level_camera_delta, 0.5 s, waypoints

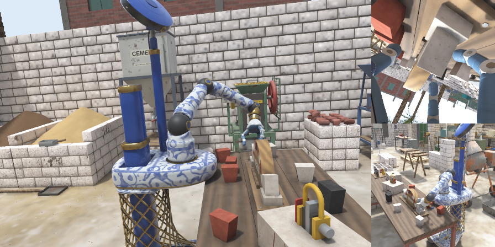R 346 401 1353, -16 66 -73, 98 4 -19, 82, tips 0 -62 147, 37 21 147, -37 22 146. Base. Camera 524, -2 19 98, 100 8 0

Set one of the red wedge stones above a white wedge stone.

R415460510526507491500t500500500i500500500m501500499 B500500500
